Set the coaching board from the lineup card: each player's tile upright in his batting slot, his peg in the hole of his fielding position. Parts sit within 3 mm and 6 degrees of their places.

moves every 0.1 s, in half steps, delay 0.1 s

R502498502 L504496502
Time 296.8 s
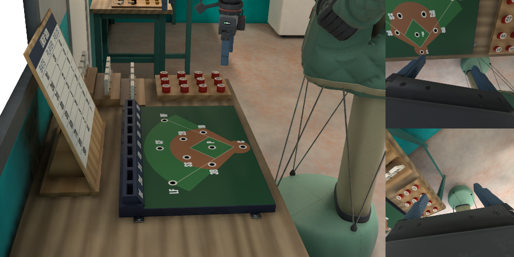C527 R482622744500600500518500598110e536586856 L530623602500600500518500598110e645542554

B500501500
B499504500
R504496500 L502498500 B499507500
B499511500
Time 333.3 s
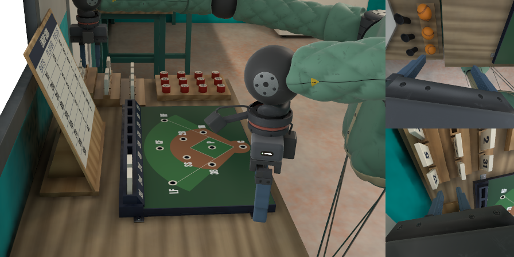C527 R421646636501600499599499510031e534603694 L532623426500600500514500599110e649542383

R458506525
R475508514
R489508507 L504496502
R498504502
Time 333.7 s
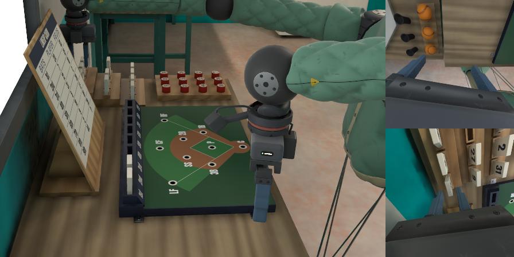C527 R415648640501600500599499510031e531604690 L532623426500600500514500599110e649542383

hold
hold
hold
hold
R504516500
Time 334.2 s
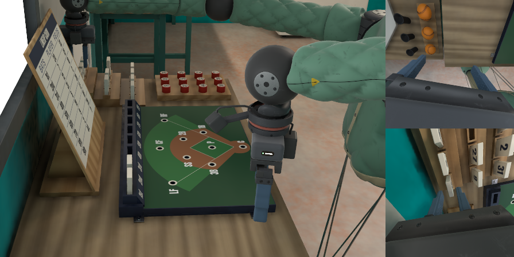C527 R415648640500600500599500510031e531604690 L532623426500600500514500599110e649542383

R504536500
R502544502
R502540502
R502528500
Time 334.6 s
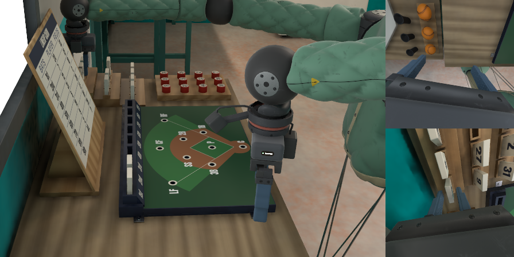C527 R415657640500600500599500510031e531608690 L532623426500600500514500599110e649542383

R504516500
hold
hold
R502498502500500500469
hold
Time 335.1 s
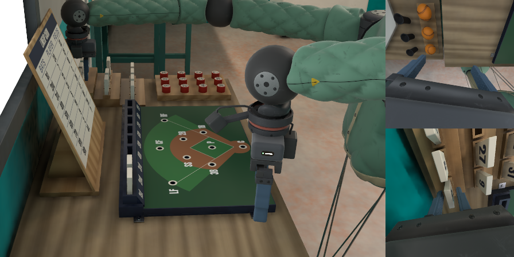C527 R415659640500600500599500510031e531609690 L532623426500600500514500599110e649542383

hold
hold
hold
hold
R504478500
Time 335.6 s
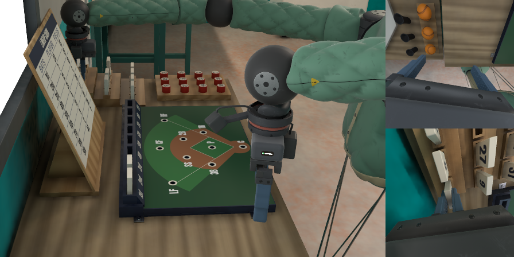C527 R415659640500600500599500510011e531609690 L532623426500600500514500599110e649542383

R506460500
R516446495
R531444488
R556450476
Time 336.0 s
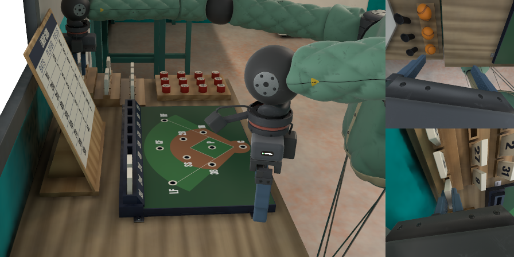C527 R417651639500600500599500510011e533605692 L532623426500600500514500599110e649542383

R583464464e522488534
R595478457
R598486455
R598494453
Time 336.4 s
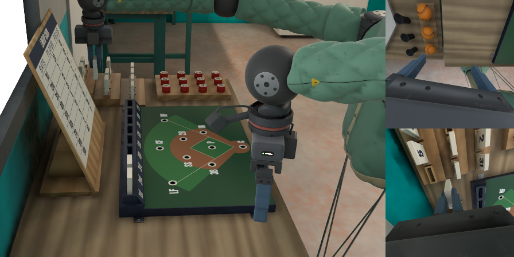C527 R434645630500600500599500510011e540603702 L533623426500600500514500599110e649542383

R598500451
R598502447
R598502445
R594502445
